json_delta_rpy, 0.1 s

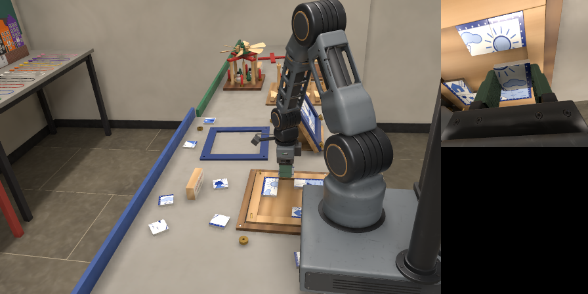R 236 -274 72, 0 -1 -100, 0 -100 1, 49. Base. Camera 174 782 775, 22 -84 -50, -98 -20 -9

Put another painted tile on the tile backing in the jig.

{"arm": {"position": {"x": -0.1, "y": 0.9, "z": -5.2}, "rotation": {"roll": -0.1, "pitch": 1.1, "yaw": 0.0}, "grip": 0.45}}
